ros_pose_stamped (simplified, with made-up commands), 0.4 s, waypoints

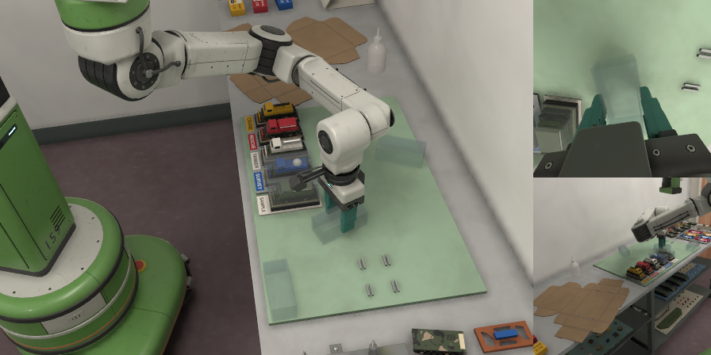R 705 30 45, 0 0 -100, 65 -76 0, 48. Base. Camera 802 -723 935, -22 67 -71, 97 23 -8
pose: {position: {x: 0.7046, y: 0.0301, z: 0.0454}, orientation: {x: -0.939, y: -0.345, z: 0.000, w: 0.000}}
gripper: {position: 0.0483}
base: {forward: 0.0000, left: 0.0000, turn_left: 0.000}

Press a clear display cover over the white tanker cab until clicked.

pose: {position: {x: 0.7046, y: 0.0301, z: 0.0594}, orientation: {x: -0.939, y: -0.344, z: -0.001, w: 0.000}}
gripper: {position: 0.0368}
base: {forward: 0.0003, left: 0.0000, turn_left: 0.000}
